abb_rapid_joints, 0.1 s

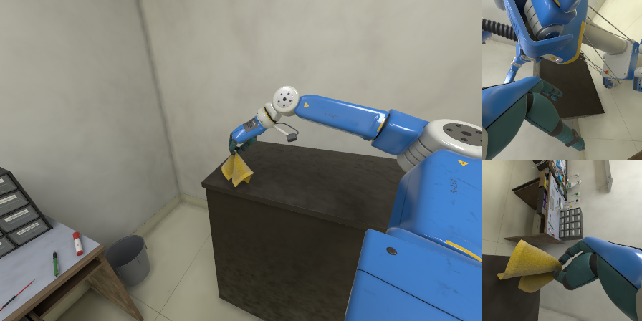R joints 87 100 -69 104 -52 53 109, 568 -321 1095, 56 -7 -83, 17 98 3, 0, tips 17 42 121, 21 60 124, 4 42 123. L joints -31 76 62 121 140 -97 -95, 300 360 1044, 46 -21 -87, 42 91 0, 95, tips 15 8 124, 21 -102 126, 4 -101 126. Torso joints 499. Base. Head -33 27. Camera 129 -54 1319, 75 -48 -45, -54 -84 0
T_ROB_R: MoveAbsJ [87.0,100.4,-69.5,104.1,-51.5,53.2,109.3], vmax, fine, tool0;
T_ROB_R: g_MoveTo 0.0;
T_ROB_R: Set_thumb [17.3,42.4,121.1];
T_ROB_R: Set_index [21.2,60.5,123.7];
T_ROB_R: Set_middle [4.0,41.6,123.0];
T_ROB_L: MoveAbsJ [-31.1,76.5,62.2,121.1,140.5,-96.7,-94.9], vmax, fine, tool0;
T_ROB_L: g_MoveTo 95.1;
T_ROB_L: Set_thumb [15.3,8.4,124.2];
T_ROB_L: Set_index [21.3,-101.9,125.5];
T_ROB_L: Set_middle [3.7,-101.5,125.8];
Set_torso [498.6];
Set_base [0.0,0.0,0.0];
Set_head [-32.5,26.8];

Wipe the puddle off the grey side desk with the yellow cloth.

T_ROB_R: MoveAbsJ [87.2,100.5,-69.4,104.5,-51.8,53.2,109.7], vmax, fine, tool0;
T_ROB_R: Set_thumb [16.9,46.4,119.7];
T_ROB_R: Set_index [21.0,56.4,122.4];
T_ROB_R: Set_middle [4.3,41.3,122.1];
T_ROB_L: MoveAbsJ [-31.1,76.2,62.3,121.1,140.5,-97.0,-95.0], vmax, fine, tool0;
T_ROB_L: g_MoveTo 94.9;
T_ROB_L: Set_thumb [15.4,8.4,124.5];
T_ROB_L: Set_index [21.2,-101.1,125.7];
T_ROB_L: Set_middle [3.7,-100.9,125.7];
Set_base [13.8,45.1,6.1];
